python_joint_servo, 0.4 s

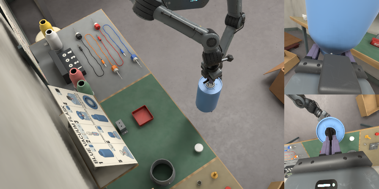R joints 120 -9 -123 83 -48 36 -109, 464 106 353, -5 10 -99, 88 47 0, 9. L joints -7 16 -38 71 21 31 19, 461 108 34, 92 -39 0, -39 -92 0, 67. Torso joints 498. Camera 1210 -149 1627, -48 -6 -88, 4 100 -9
right.servo_j([2.101, -0.158, -2.149, 1.457, -0.831, 0.634, -1.911])
right.gripper.move(0.009)
left.servo_j([-0.125, 0.279, -0.668, 1.231, 0.359, 0.541, 0.336])
left.gripper.move(0.067)
torso.move(0.498)

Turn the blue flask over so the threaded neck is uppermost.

right.servo_j([2.069, -0.238, -2.085, 1.388, -1.027, 0.584, -1.476])
right.gripper.move(0.000)
left.servo_j([-0.124, 0.279, -0.668, 1.231, 0.359, 0.545, 0.336])
left.gripper.move(0.059)
